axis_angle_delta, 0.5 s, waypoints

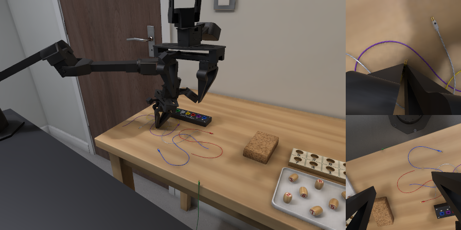R 339 -104 202, -2 -4 -100, -2 100 -4, 66. L 442 81 13, -24 13 -96, 58 81 -3, 3. Camera -28 -357 383, 69 55 -46, 61 -79 -2

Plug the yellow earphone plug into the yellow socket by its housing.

left position: 0.0 0.0 2.1; rotation: 0.00 -0.04 1.00 17.6; gripper: 0.0
